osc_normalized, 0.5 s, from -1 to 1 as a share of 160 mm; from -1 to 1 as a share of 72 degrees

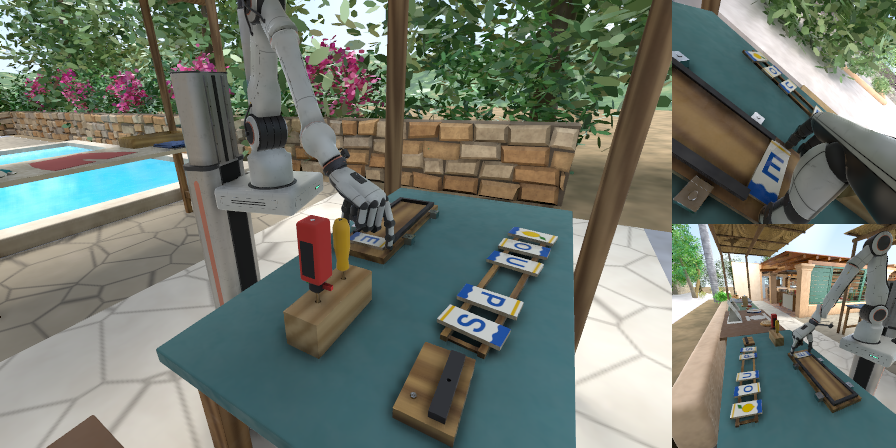R 452 -213 39, 0 -5 -100, 97 -25 1, 76, tips 20 1 177, 21 132 179, 9 64 89, -14 61 79, -31 59 73. Base. Camera 637 -987 419, -30 87 -39, 95 32 -4

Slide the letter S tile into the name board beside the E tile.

[0.000, 0.000, 0.000, 0.000, 0.000, 0.000, -0.43, 0.005, -0.092, -0.012, 0.005, 0.093, -0.017, -0.001, -0.008, 0.097, 0.004, -0.013, 0.067, -0.001, -0.024, 0.061, 0.000, 0.000, 0.000]
